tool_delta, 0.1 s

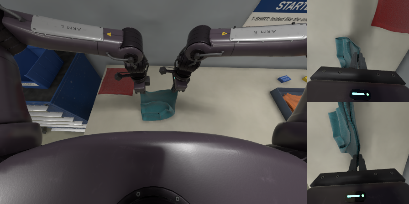R 112 476 316, -9 99 6, -3 -6 100, 5. L -60 476 308, 2 100 7, -3 -7 100, 4. Base. Head 0 63. Camera 658, 0 89 45, 100 0 0

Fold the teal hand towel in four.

R502501482493499499499 L500503482494500500496 B500500500 E500500
